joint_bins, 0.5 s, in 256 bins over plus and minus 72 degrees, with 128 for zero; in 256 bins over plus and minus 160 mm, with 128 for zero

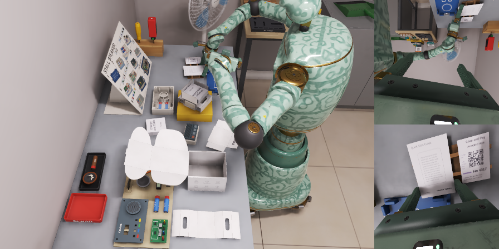R joints 90 33 -100 99 -133 77 -157, 534 -118 32, 25 12 -96, 44 -90 0, 84. L joints 103 80 -80 138 -57 46 -57, 357 128 329, 14 -90 -40, 99 9 14, 110. Torso joints 293. Base. Camera 111 1207 1126, 24 -62 -75, -93 -37 1

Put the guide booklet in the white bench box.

138 130 130 133 134 136 125 190 128 128 128 128 128 128 128 255 128 128 128 128
